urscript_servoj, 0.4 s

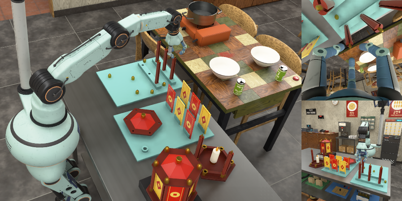R joints -11 58 36 -2 68 -19, 731 144 1042, 23 4 -97, 84 50 22, 44, tips 0 -30 147, 26 15 147, -26 15 146. Torso joints 312. Base. Camera -207 -1165 2186, 38 62 -69, 88 -46 8
servoj([-0.1991, 1.0097, 0.6220, -0.0294, 1.1901, -0.3229])
rq_move(176)
set_thumb([0.000, -0.030, 0.147])
set_index([0.026, 0.015, 0.147])
set_middle([-0.026, 0.015, 0.146])
set_torso([0.312])
set_base([0.000, 0.000, 0.0000])

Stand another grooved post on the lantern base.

servoj([-0.1968, 1.0224, 0.7124, -0.0297, 1.0869, -0.3220])
rq_move(199)
set_thumb([0.000, -0.022, 0.147])
set_index([0.020, 0.011, 0.147])
set_middle([-0.021, 0.012, 0.147])
